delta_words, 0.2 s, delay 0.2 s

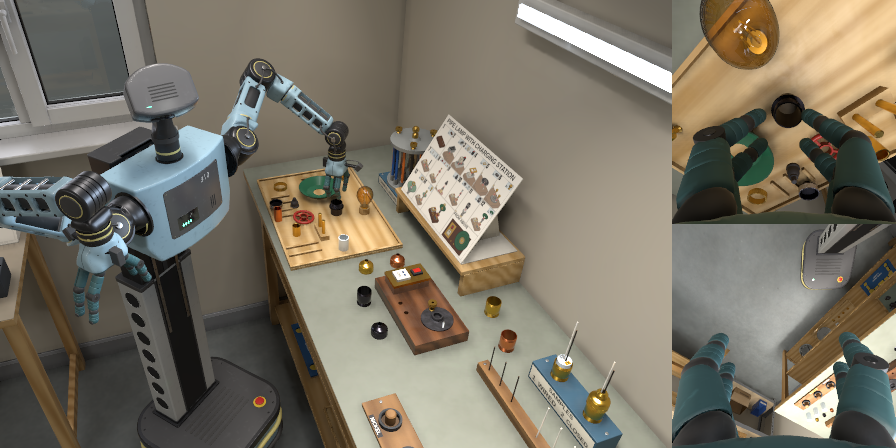R -423 751 794, 0 100 0, 51 0 86, 112, tips 19 -66 131, 19 66 131, -19 66 131, -19 -66 131. L 5 1077 1649, 0 100 0, -36 0 -93, 36, tips 19 26 131, 19 -26 131, -19 -26 131, -19 26 131. Base. Camera 1175, 0 59 80, 100 0 0

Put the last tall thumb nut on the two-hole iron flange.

R right 0 tipaway 0 L right 12 up 30 away 55 ccw 38 close 1t500500500i500499500m500500500r500500500 B500500500
